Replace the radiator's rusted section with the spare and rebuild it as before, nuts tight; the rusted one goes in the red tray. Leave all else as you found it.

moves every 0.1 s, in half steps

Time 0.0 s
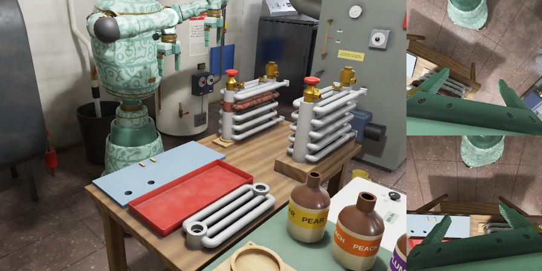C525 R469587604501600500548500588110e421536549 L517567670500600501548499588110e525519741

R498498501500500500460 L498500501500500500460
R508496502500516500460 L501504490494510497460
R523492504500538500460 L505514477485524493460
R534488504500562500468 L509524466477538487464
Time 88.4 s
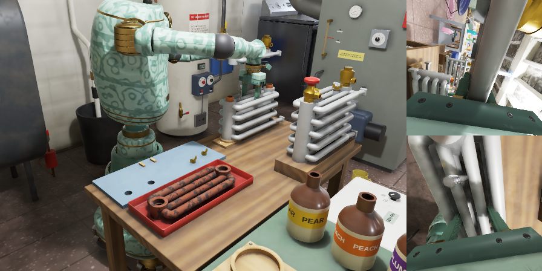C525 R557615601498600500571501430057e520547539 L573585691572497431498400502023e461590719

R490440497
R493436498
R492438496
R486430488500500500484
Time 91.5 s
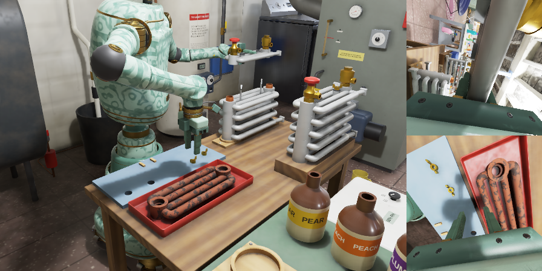C525 R499628501500600500562500422042e445545459 L573584691572497431498400502023e461590719

R502502499
R499502498
hold
hold
hold
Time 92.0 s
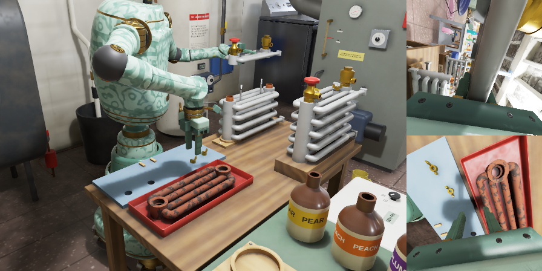C525 R500629501500600500562500422042e446545459 L573584691572497431498400502023e461590719

B501506500
B503518500
B505532500
B506543500
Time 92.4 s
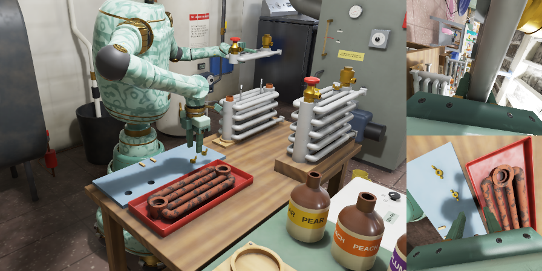C525 R501629508500600500562500422042e448545467 L574584697572498431498400502023e463590726

B507549499
B508549499
B507543499
B505534500
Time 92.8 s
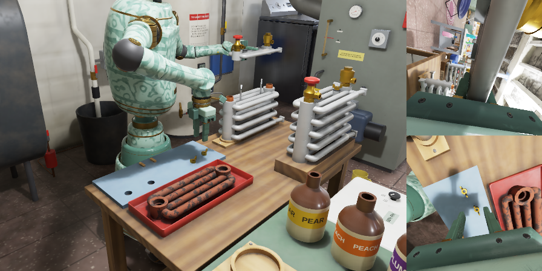C525 R506629529500600500562500422042e452545487 L580585719572497430498400502023e468590747

B503521500
hold
L494478489500500497500
hold
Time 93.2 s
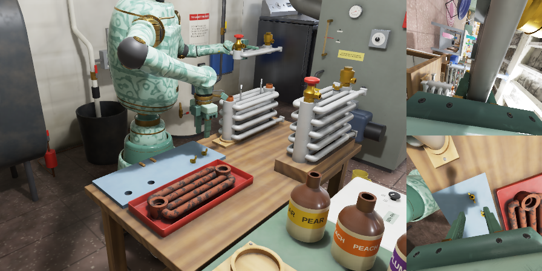C525 R507629534500600500562500422042e453545493 L581585724572497430498400502023e469590752

hold
hold
hold
hold
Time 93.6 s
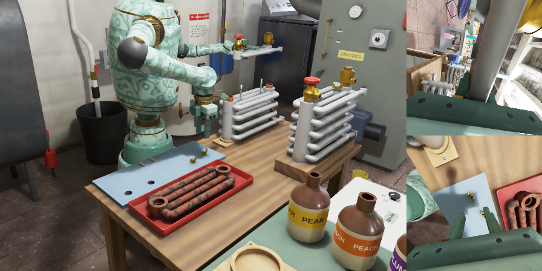C525 R507629534500600500562500422042e453545493 L581585724572498430498400502023e469590752

hold
hold
hold
L495484496
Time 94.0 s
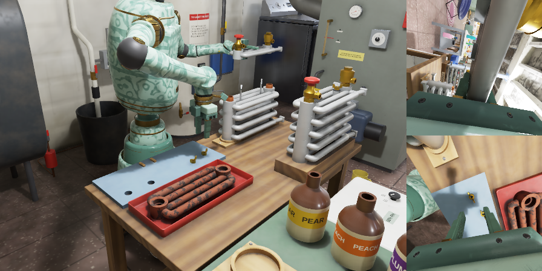C525 R507629534500600500562500421042e453545493 L581585724572498430498400502023e469590752

hold
hold
hold
hold
R487510482 L491480464
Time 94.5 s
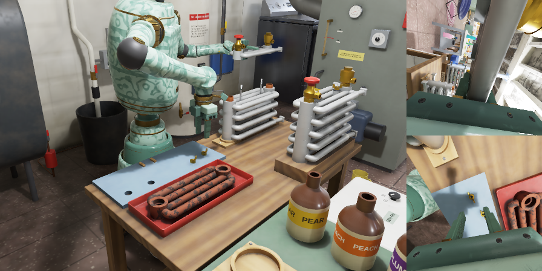C525 R507629534500600500562500421042e453545493 L581585724572498430498400502023e469590752

R477522467 L487480430
R469532453 L480482400
R466538448 L477480390500506497500
R470532457 L476484385
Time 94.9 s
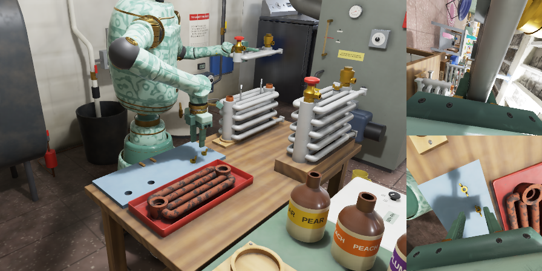C525 R502636525500600500562500421042e447545492 L579585705574498433499400502023e466592751

R477520470 L477484387
R487510482 L478482389499508496500
L479480390
L482478406
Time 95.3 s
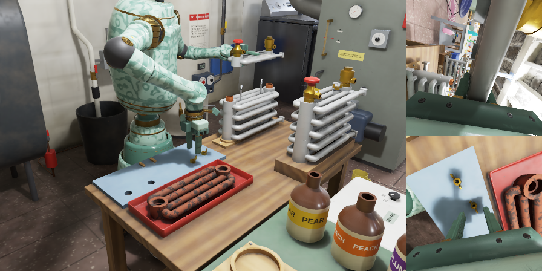C525 R499639521500600500562500422042e444545493 L576585681573498432499400502023e471590752

L484478422
L484476429499508496500
L497486512499500498500e487516492
Le456548481
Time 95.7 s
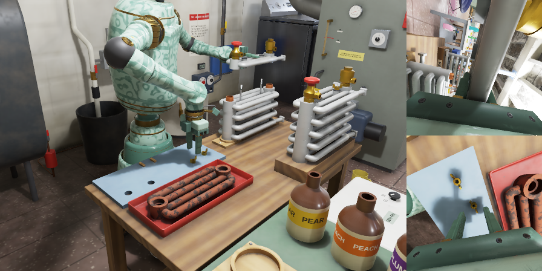C525 R500639521500600500562500421042e444545493 L574585671571499430500400502023e478584755

hold
hold
hold
L492474463500502493500
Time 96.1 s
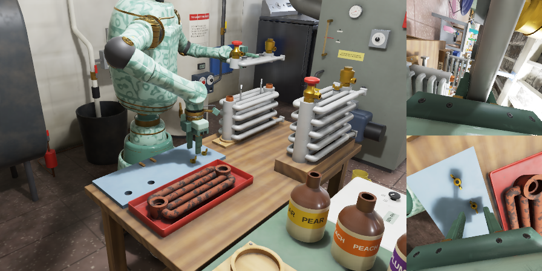C525 R500639521500600500562500422042e444545493 L575586674572499431501400502023e475586754

L488476441e567434522
L483476425e567456502
L482472413e561490481
L481472409e557508469
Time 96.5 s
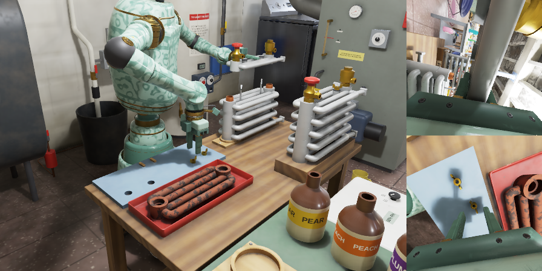C525 R500639521500600500562500422042e444545493 L573586661575499434500400501023e489576755

L482474413
L480474414498508494500
L482472416
L482472416
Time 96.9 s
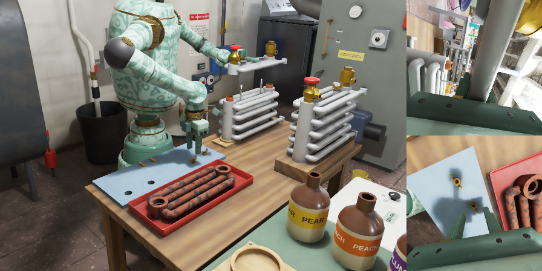C525 R499639521500600500562500421042e444545493 L570585642573499432499400500023e500580745

L483470418497506492500
L482470416
L486470418e541516439
L486474418e539516433
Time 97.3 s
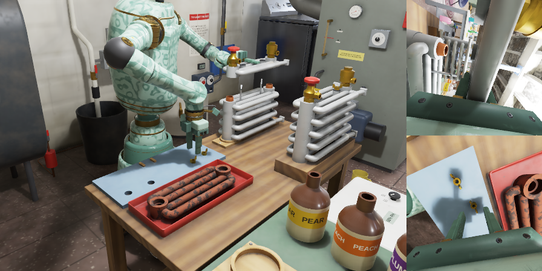C525 R499639521500600500562500421042e444545493 L569584625573498431498400500023e509586732

L484474416496506495500e535516431
L484476416e530516430
L487478420e526514428
L486480428e518512434
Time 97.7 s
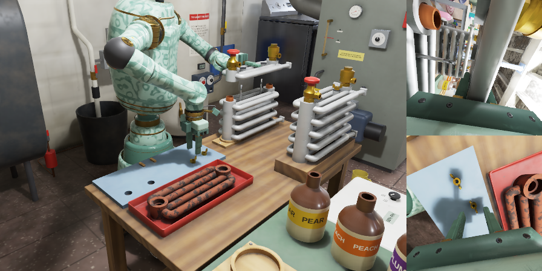C525 R499639521500600500562500421042e444545493 L567584607572498430498400500023e516590716

L485482441496504495500e512510446
R496498501 L489480466e507504470
Le504500489
L493476500
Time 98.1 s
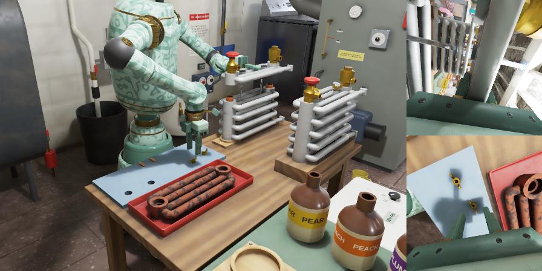C525 R499639521500600500562500422042e444545493 L566584599571498429497400500023e517591709

hold
hold
hold
hold
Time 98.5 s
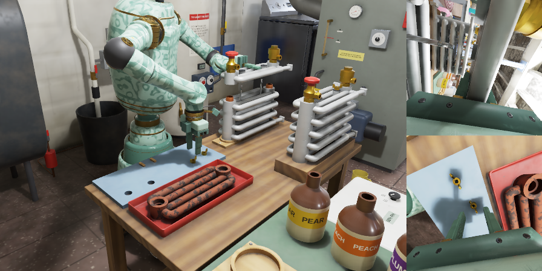C525 R499639521500600500562500421042e444545493 L566584598571497429497400501023e517591709

hold
hold
hold
L497484502
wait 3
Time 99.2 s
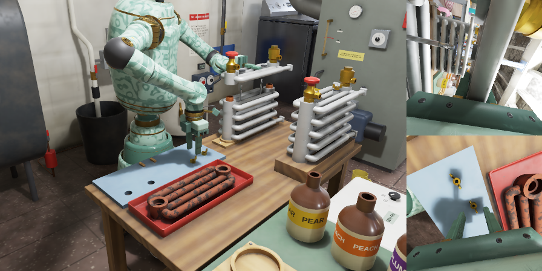C525 R499639521500600500562500421042e444545493 L566584599571497429497400501023e517591709

hold
R494524502500502500500 L494504509498496501500
R494550505500504500500 L492524516500492503500
R495552504 L495536514500494503500e481518504
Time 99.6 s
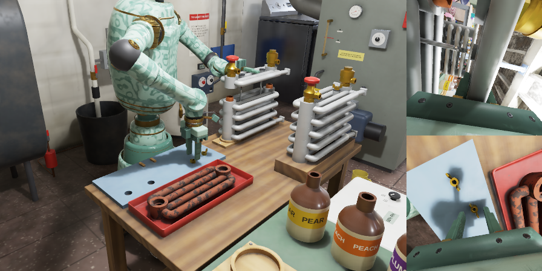C525 R499648522500600500561501420042e450547493 L565591601573499432499400500023e513595709

R496538501 L498526504e490510503
R496518501 L496522501e490510500
R497504502 L496518505e488514497
L495496504e496504501
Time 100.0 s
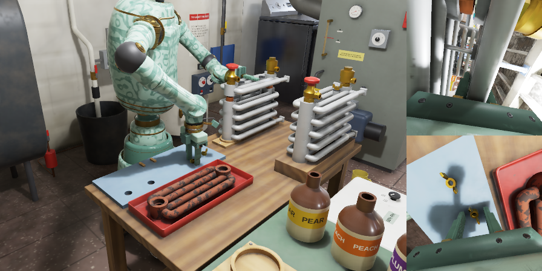C525 R499651522500600500561500420042e452548493 L565597600573500431500400500023e512597709

R496496501 L495488504e500498500
R497496500499500498460
R496496501499500498460
R496496501500500500460
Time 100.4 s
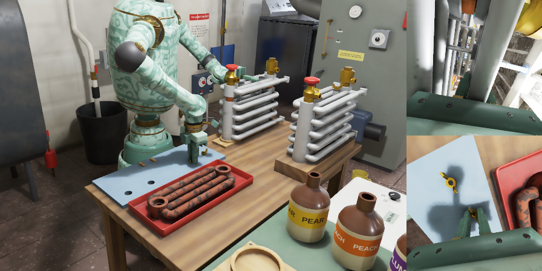C525 R499651522500600500561500420016e452548493 L565597600573500431500400500023e511597709

hold
hold
R497498502
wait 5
L496486505
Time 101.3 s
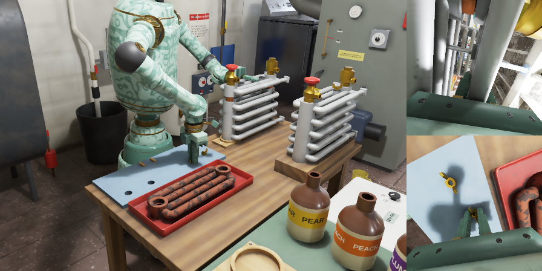C525 R499651522500600500561500420016e452548493 L565597600573500431500400500023e511597709

L498490507
L499494506499498498500
L496496505
L496498505
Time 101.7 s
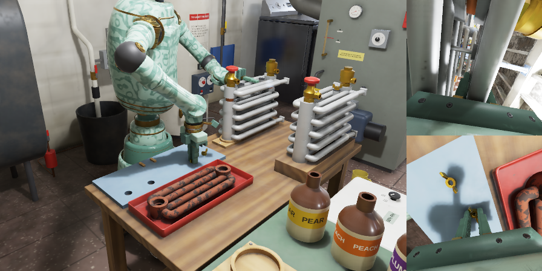C525 R499651522500600500561500420016e452548493 L565599600573500431500400500023e511598709

L499502506
L499502506
L499500506
L499496506
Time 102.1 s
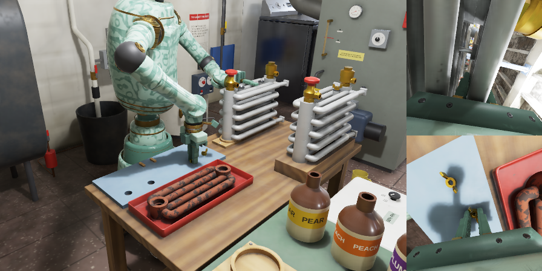C525 R499651522500600500561500420016e452548493 L565602600573499431499400500023e509599708

hold
hold
L500504507498498501511
hold
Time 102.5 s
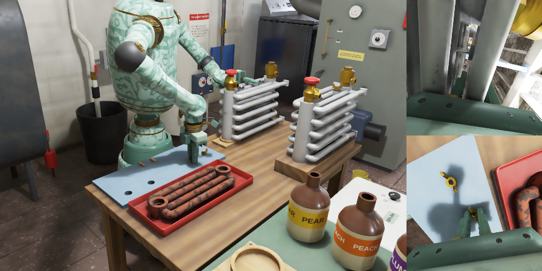C525 R499651522500600500561500420016e452548493 L565601601573498432498400500034e509599708

L496512505
L498510501501498502500
R500488500 L498504501501500502500
R500468500 L496496501501504504500
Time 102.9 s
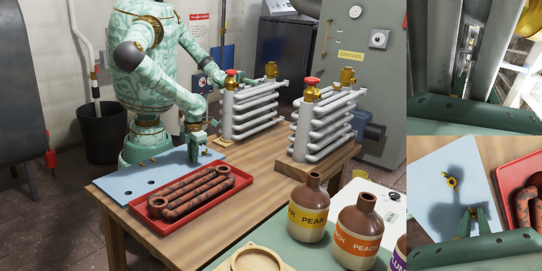C525 R499649522500600500560500420016e451547493 L565602601573499432499400500034e509599709

R514450505500496500500 L489492508501506504500
R537440509500488500500 L477496523
R562432516500482500500 L467500535
R583424527500482500500 L459500541
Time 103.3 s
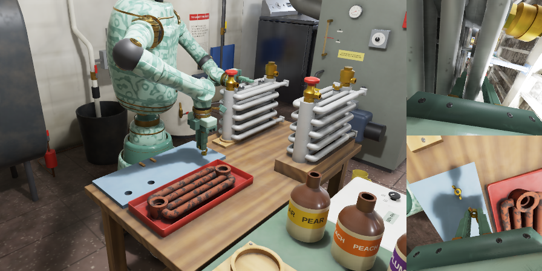C525 R509635524500600500568500427016e451546493 L559602606571501430501400500034e507599715

R595420533500482500500 L454498545e475500547
R600420540500482500500 L451498547e471496552
R599422545500482500500 L449498551e464496555
R599424551500482500500e597476525 L442500556e456496558
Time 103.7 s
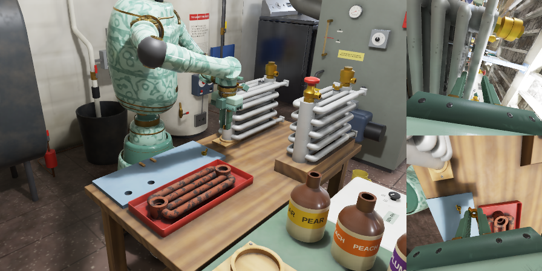C525 R531618533500600500578500437016e469544495 L548602617571501430501400500034e500598726

R595426556500480500500e597470532 L444500555e457492555
R593428560499480498500 L452498546e463490548
R592430566499480498500 L467498533
R587432572500478500500
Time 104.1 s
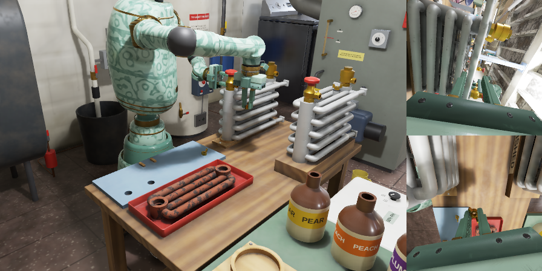C525 R551602548500600500587500450016e490538504 L539602626571501430501400500034e492596736

R580432582502474499500 L497498502
R569436591500472497500 L500498500
R548440599500470497500
R514450605502468499500
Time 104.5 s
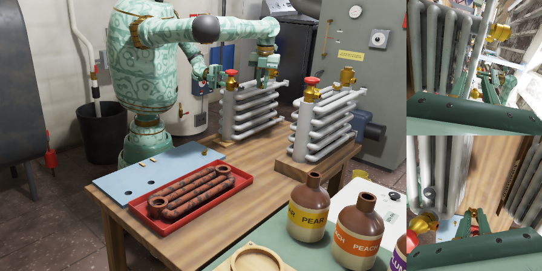C525 R564588569500600500596500471016e507530519 L539602626571501430501400500034e492596736

R473464601500470500500
R431480588500472500500
R417492566502478499500
R426498541503486500500
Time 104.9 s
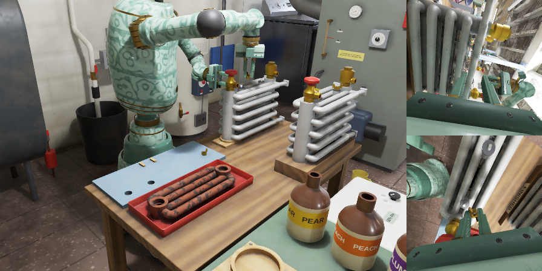C525 R550585586501600500599499489016e511527525 L539602626571501430501400500034e492596736

R450502523501494502500
R476502508
hold
hold
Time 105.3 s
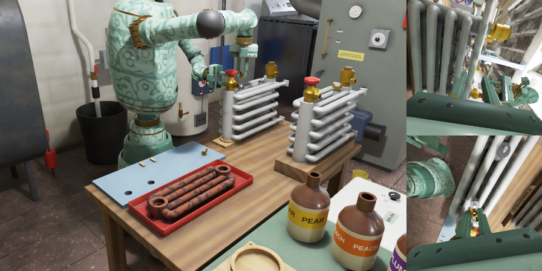C525 R546585588500600500600500491016e511527524 L539602626571501430501400500034e492596736

hold
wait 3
R501498502 L500502500
L502506499
R501500502 L502504499
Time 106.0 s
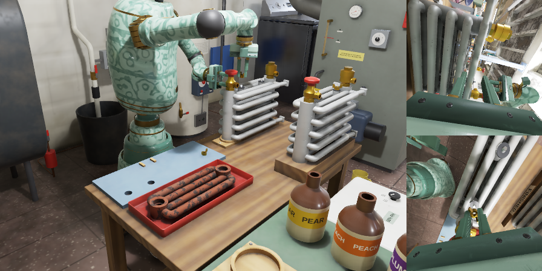C525 R546585588500600500600500491016e511527524 L539602626571501430501400500034e492597736

hold
hold
hold
R499506498
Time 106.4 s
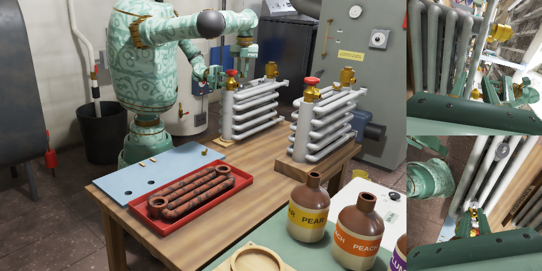C525 R546585588500600500600500491016e511527524 L539602626571501430501400500034e492597736

R499516498
R500526500
R498530501
R498528501
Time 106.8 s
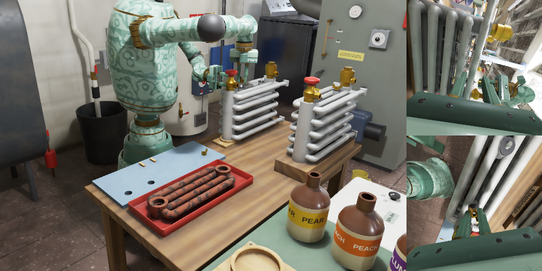C525 R546591588500600500600500491016e511530524 L539603626571501430501400500034e492597736

R499522498
R499516498
R500510500
R501506502
